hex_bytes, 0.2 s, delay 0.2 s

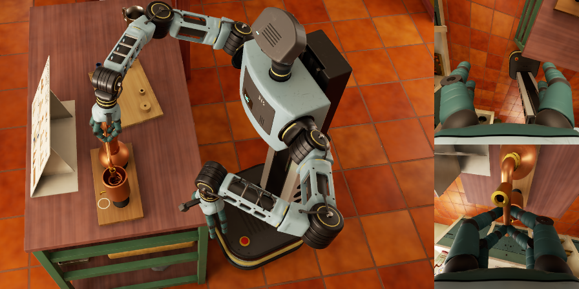R -299 1349 868, -13 97 -22, 95 19 26, 7, tips 18 -11 130, 19 12 131, -19 5 130, -19 -4 130. L 29 1355 606, 0 100 0, -43 0 90, 112, tips 19 66 131, 19 -66 131, -19 -66 131, -19 66 131. Base. Camera 2445, 3 85 53, 100 -4 0

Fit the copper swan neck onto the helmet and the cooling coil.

81A81987E800800800FFF800800800800800800800800800800800800800800800800800800000800800800800800800800800800800800800800800800
